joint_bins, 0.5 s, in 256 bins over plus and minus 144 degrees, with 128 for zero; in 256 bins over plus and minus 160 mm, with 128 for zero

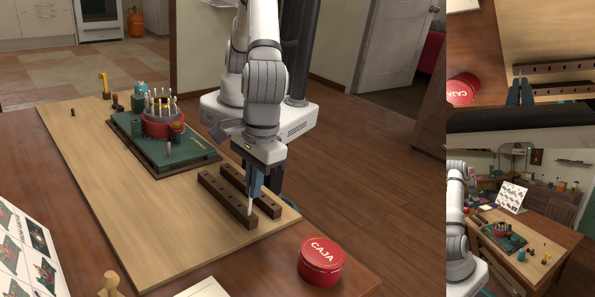R joints -41 40 80 0 60 55, 534 408 99, -1 0 -100, -26 -97 0, 3. Torso joints 384. Camera 1035 734 527, -67 -55 -49, -65 75 5

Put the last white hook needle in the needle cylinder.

129 123 131 128 130 129 0 128
